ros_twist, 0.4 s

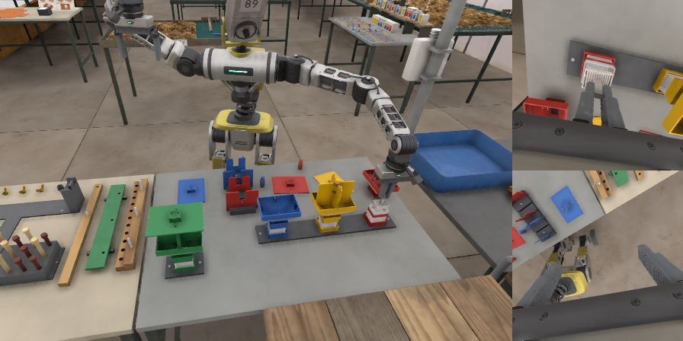R 301 -300 1317, 0 0 -100, 0 -100 0, 110. L 456 573 941, 0 -1 -100, 28 -96 1, 11. Base. Camera 1296 199 1651, -79 -8 -61, -12 99 3

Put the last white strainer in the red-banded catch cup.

right_twist: {linear: {x: 0.000, y: 0.000, z: 0.000}, angular: {x: 0.00, y: 0.00, z: 0.00}}
right_gripper: {position: 0.110}
left_twist: {linear: {x: 0.001, y: -0.001, z: -0.040}, angular: {x: 0.00, y: 0.00, z: 0.00}}
left_gripper: {position: 0.009}
cmd_vel: {linear: {x: 0.000, y: 0.000}, angular: {z: 0.000}}
